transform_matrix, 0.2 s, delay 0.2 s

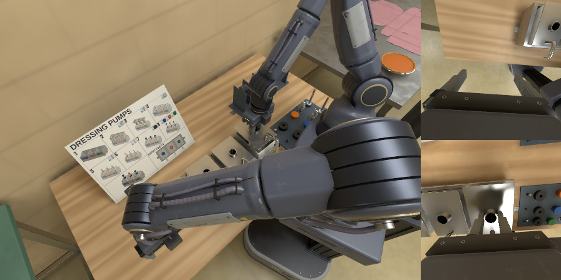R 334 -37 176, 0 0 -100, -34 -94 0, 30. L 359 448 303, 0 0 -100, -35 -94 0, 110. Base. Camera 194 491 906, 31 -46 -83, -87 -49 -5
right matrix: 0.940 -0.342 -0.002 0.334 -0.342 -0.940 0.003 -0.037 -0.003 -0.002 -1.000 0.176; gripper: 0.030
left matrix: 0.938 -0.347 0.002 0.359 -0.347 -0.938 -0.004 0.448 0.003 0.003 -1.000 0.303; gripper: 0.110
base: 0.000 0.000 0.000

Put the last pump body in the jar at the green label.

right matrix: 0.940 -0.342 -0.005 0.327 -0.342 -0.940 0.004 -0.034 -0.006 -0.002 -1.000 0.156; gripper: 0.016
left matrix: 0.938 -0.347 0.001 0.359 -0.347 -0.938 -0.002 0.447 0.002 0.002 -1.000 0.303
